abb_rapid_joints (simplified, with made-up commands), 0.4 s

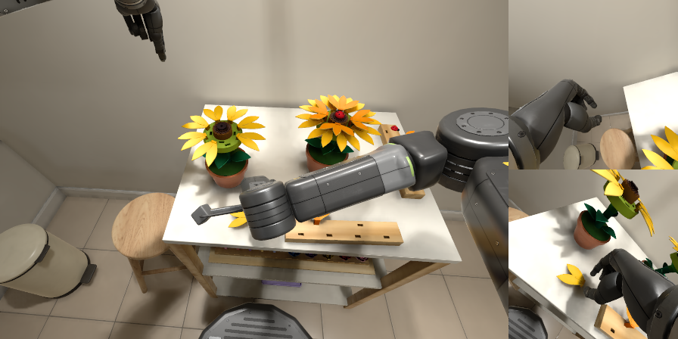R joints 86 14 -105 122 38 -87 102, 363 35 851, 0 -2 -100, 98 20 0, 14, tips 15 26 125, 15 67 126, 6 44 74, -10 40 66, -21 39 60. L joints 120 39 -109 80 78 -74 63, 622 263 1094, 0 0 -100, -94 -35 0, 8, tips 15 -31 125, 16 -63 126, 7 -44 74, -10 -41 66, -21 -39 59. Torso joints 276. Base. Head 5 49. Camera 96 8 1358, 61 5 -79, 8 -100 0
T_ROB_R: MoveAbsJ [85.7,13.9,-105.4,121.5,38.2,-87.3,102.3], v10, fine, tool0;
T_ROB_R: g_MoveTo 14.0;
T_ROB_R: Set_thumb [15.4,26.2,124.6];
T_ROB_R: Set_index [14.9,67.0,125.8];
T_ROB_R: Set_middle [6.5,43.5,74.2];
T_ROB_R: Set_ring [-9.6,40.1,65.8];
T_ROB_R: Set_little [-21.0,39.4,59.5];
T_ROB_L: MoveAbsJ [119.9,38.6,-108.6,79.9,78.0,-73.7,63.0], v10, fine, tool0;
T_ROB_L: g_MoveTo 7.5;
T_ROB_L: Set_thumb [14.5,-30.8,124.8];
T_ROB_L: Set_index [15.5,-62.7,125.5];
T_ROB_L: Set_middle [6.6,-44.0,73.9];
T_ROB_L: Set_ring [-9.6,-40.6,65.8];
T_ROB_L: Set_little [-21.1,-39.3,59.1];
Set_torso [275.9];
Set_base [0.0,0.0,0.0];
Set_head [4.7,49.3];

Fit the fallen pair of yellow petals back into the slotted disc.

T_ROB_R: MoveAbsJ [85.6,8.3,-106.1,117.6,40.9,-94.0,102.4], v60, fine, tool0;
T_ROB_R: g_MoveTo 14.2;
T_ROB_R: Set_thumb [15.4,26.3,124.6];
T_ROB_R: Set_index [14.8,67.1,125.8];
T_ROB_R: Set_middle [6.4,43.5,74.3];
T_ROB_R: Set_ring [-9.6,40.1,65.9];
T_ROB_R: Set_little [-21.6,39.5,59.0];
T_ROB_L: g_MoveTo 7.3;
T_ROB_L: Set_thumb [14.6,-30.9,124.8];
T_ROB_L: Set_index [15.1,-62.7,125.5];
T_ROB_L: Set_middle [6.5,-44.0,73.5];
T_ROB_L: Set_ring [-9.7,-40.7,65.2];
T_ROB_L: Set_little [-21.4,-39.4,58.7];
Set_base [0.0,0.1,0.0];
